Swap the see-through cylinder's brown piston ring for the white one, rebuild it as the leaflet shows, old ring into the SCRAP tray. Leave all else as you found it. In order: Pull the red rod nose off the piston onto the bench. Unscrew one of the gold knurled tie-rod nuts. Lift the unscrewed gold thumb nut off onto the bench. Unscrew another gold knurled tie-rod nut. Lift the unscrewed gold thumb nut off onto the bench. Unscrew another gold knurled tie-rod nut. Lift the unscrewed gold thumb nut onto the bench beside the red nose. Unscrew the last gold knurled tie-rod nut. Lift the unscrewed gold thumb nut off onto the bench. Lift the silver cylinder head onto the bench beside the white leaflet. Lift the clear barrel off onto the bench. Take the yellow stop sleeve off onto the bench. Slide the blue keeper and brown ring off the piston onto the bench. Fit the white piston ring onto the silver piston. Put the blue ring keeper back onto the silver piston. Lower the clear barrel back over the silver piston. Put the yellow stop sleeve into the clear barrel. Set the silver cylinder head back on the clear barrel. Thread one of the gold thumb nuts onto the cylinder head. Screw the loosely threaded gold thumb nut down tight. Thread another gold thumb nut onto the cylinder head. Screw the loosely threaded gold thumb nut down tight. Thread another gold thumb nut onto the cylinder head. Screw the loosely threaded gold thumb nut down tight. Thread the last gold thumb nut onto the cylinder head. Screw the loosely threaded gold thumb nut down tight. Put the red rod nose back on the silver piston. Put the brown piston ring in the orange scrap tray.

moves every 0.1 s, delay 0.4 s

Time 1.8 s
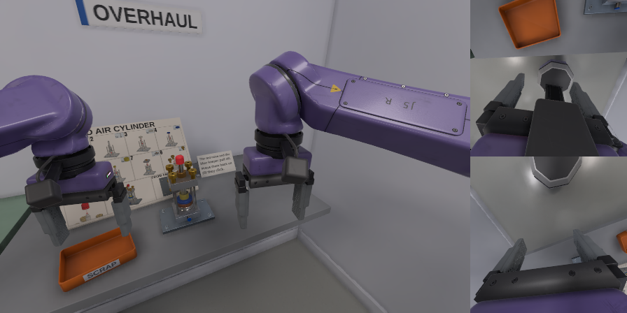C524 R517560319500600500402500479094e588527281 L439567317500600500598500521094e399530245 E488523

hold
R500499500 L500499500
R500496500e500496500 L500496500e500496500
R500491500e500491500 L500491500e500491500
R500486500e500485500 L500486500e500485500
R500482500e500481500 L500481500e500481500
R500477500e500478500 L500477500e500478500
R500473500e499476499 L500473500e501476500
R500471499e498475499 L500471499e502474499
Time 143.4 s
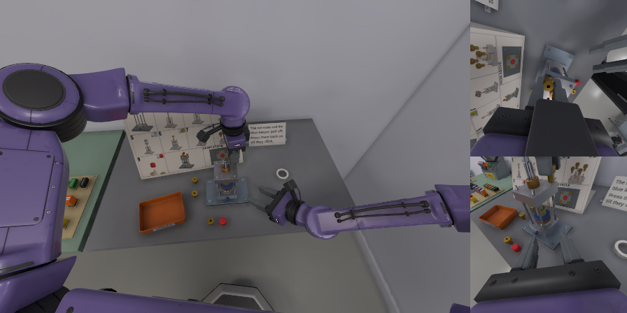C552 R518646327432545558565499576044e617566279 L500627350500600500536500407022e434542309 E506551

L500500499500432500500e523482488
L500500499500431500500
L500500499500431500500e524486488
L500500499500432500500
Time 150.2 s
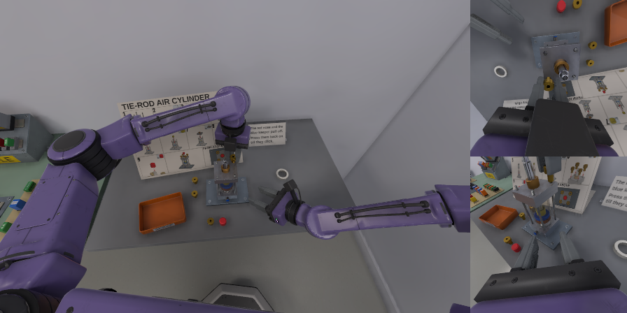C552 R518646327432545558565499576044e617566278 L500627350500600500400500510022e425577314 E506551

L500500499500434500500e501483499
L500500499500434500500
L500500499500435500500e503484499
L500500499500435500500
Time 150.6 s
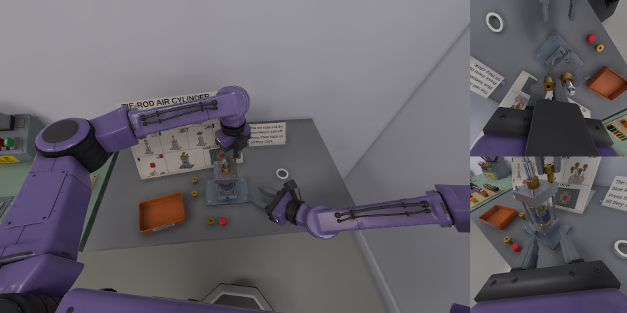C552 R518646327432545558565499576044e617566278 L500627350500600500427500431022e425570314 E506551

L500500499500434500500e503484498
L500500499500434500500
L500500499500434500500e505482497
L500500499500435500500
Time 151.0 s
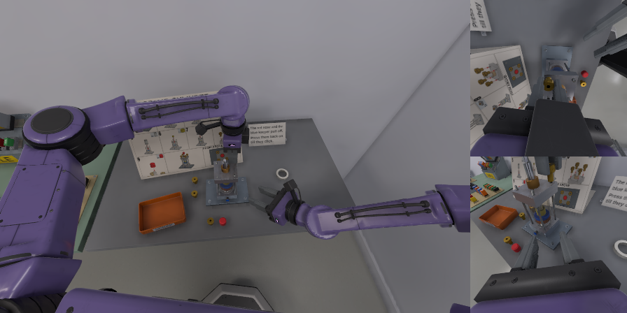C552 R518646327432545558565499576044e617566278 L500627350500600500505500400022e425563313 E506551

L500500499500435500500e507481496
L500500499500435500500
L500500499500434500500e509480495
L500500499500434500500
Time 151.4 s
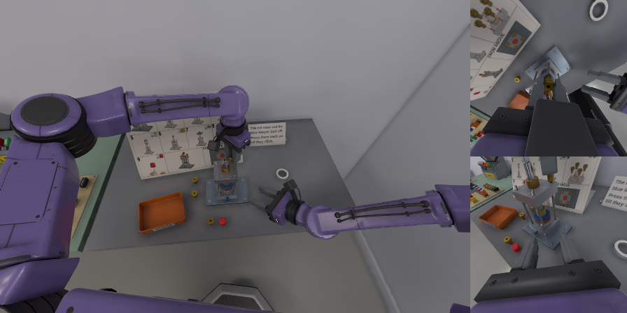C552 R518646327432545558565499576044e617566278 L500627350500600500579500438022e427556312 E506551

L500500499500434500500e511481494
L500500499500435500500
L500500499500435500500e514481493
L501501498500435501500e525471487
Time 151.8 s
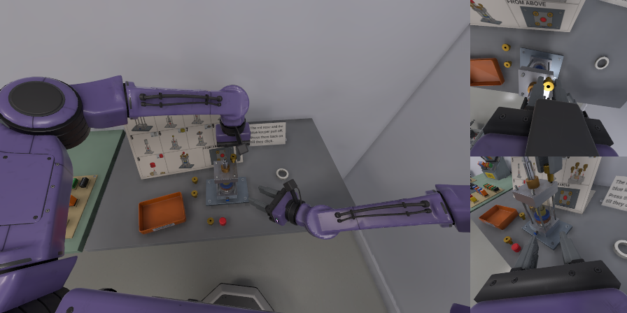C552 R518646327432545558565499576044e617566278 L500627350500600500598500519022e430548310 E506551

L501501498500435501500e541461478
L500500499500440500500e551459471
L500498500500460500500e540472476
L500496500
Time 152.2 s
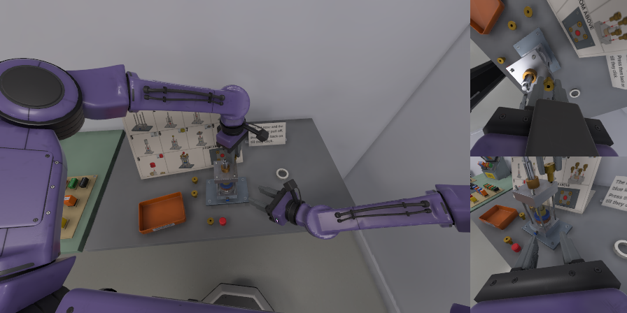C552 R518646327432545558565499576044e617566278 L500627350500600500550500587022e435540308 E506551

hold
L500497499500500500500
L500499500
hold
